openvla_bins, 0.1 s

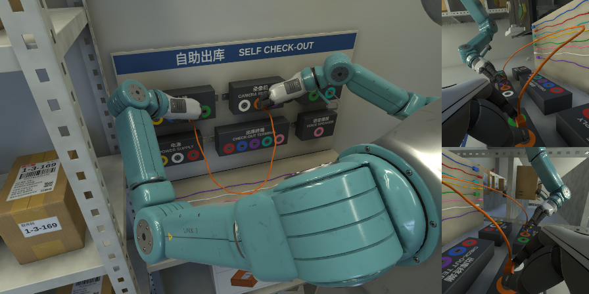R 129 -125 827, -42 19 88, -87 20 -46, 2, tips 16 35 124, 16 59 126, 7 45 63. L -86 -84 773, 1 5 100, -99 12 0, 3, tips 15 -34 124, 16 -59 125, 7 -45 63. Base. Camera 625, -2 -84 -54

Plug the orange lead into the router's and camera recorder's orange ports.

127 127 129 128 127 129 0 128 128 128 128 128 128 128 128 128 127 127 129 128 128 127 0 128 126 127 128 129 127 128 128 128 128 128 128
